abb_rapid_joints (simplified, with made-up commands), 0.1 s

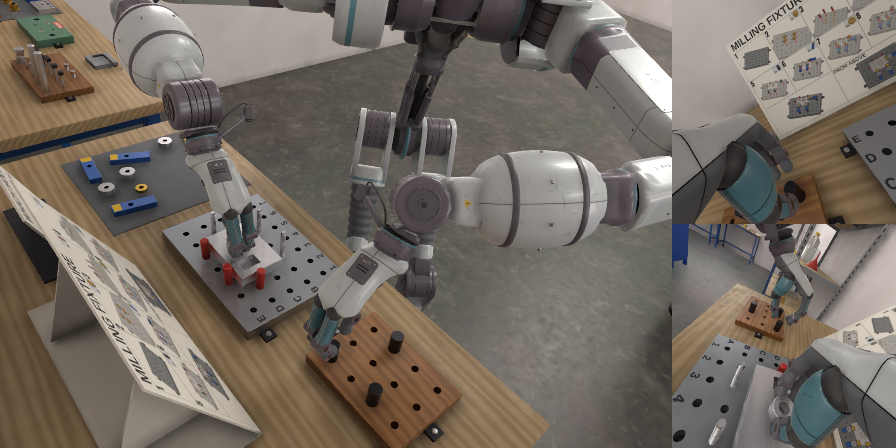R joints -41 77 45 135 71 -42 10, 461 -371 80, -1 7 -100, 88 47 3, 26, tips 21 33 154, 34 79 155, 9 80 154. L joints 104 21 -97 107 45 -59 60, 657 -174 78, 3 -2 -100, -78 62 -4, 29, tips 22 -33 153, 34 -83 154, 9 -83 155. Torso joints 483. Camera 1188 -231 755, -76 4 -64, -4 99 12
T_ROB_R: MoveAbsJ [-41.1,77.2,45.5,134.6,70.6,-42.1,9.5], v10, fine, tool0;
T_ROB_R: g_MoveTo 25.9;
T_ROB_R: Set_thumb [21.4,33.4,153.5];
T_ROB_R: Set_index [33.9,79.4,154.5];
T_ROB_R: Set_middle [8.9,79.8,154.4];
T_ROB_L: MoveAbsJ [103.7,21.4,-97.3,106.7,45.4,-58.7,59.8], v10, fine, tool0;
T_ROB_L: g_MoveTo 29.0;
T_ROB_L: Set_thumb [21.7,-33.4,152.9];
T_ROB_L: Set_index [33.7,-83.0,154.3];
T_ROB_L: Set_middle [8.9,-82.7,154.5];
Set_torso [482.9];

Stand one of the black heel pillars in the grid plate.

T_ROB_R: MoveAbsJ [-41.0,77.4,45.5,134.4,70.9,-41.9,9.3], v20, fine, tool0;
T_ROB_R: g_MoveTo 10.8;
T_ROB_R: Set_thumb [23.6,52.7,148.5];
T_ROB_R: Set_index [32.0,69.0,151.2];
T_ROB_R: Set_middle [8.9,73.9,152.2];
T_ROB_L: MoveAbsJ [103.6,21.4,-97.3,106.6,45.4,-58.7,59.7], v10, fine, tool0;
T_ROB_L: g_MoveTo 29.2;
T_ROB_L: Set_thumb [21.8,-33.3,152.9];
T_ROB_L: Set_index [33.7,-83.1,154.3];
T_ROB_L: Set_middle [8.9,-82.8,154.5];
